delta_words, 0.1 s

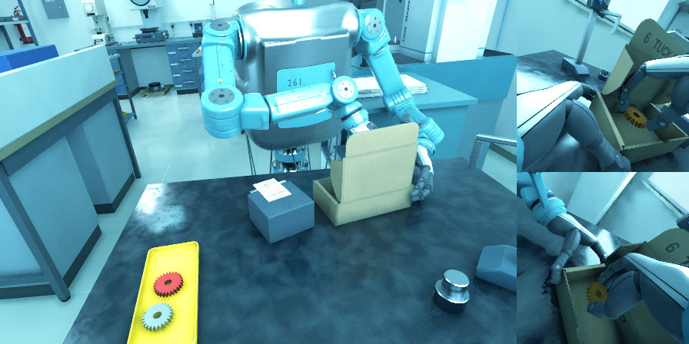R 267 402 683, -1 100 0, 78 1 -62, 39, tips 15 17 124, 21 71 126, 4 72 125. L 318 435 687, -87 41 -27, -30 0 95, 96, tips 15 22 117, 22 -118 118, 4 -114 120. Base. Camera 477, -4 48 88, 100 8 0

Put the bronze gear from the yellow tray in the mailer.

R right 6 down 35 near 5 tipaway 0 close 15t502517497i499488498m500495499 L right 0 tipaway 0t500499500i500502501m500500500 B500500500
